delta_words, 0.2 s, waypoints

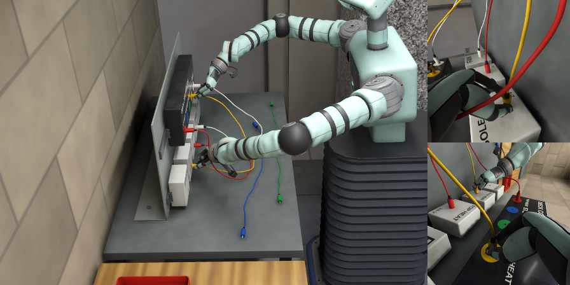R -125 898 1714, -78 63 4, -5 0 -100, 2, tips 15 29 104, 14 50 105, 6 38 53. L -137 1061 1503, -77 63 7, -8 1 -100, 2, tips 16 -29 105, 21 -49 106, 5 -38 53. Base. Camera 1117, -4 54 84, 100 7 0

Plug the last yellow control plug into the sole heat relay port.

R left 6 down 3 away 3 tipaway 0 close 2t502526488i505474487m500500500 L left 8 up 3 away 3 tipaway 0 close 2t499481493i496519492m500501501 B500500500
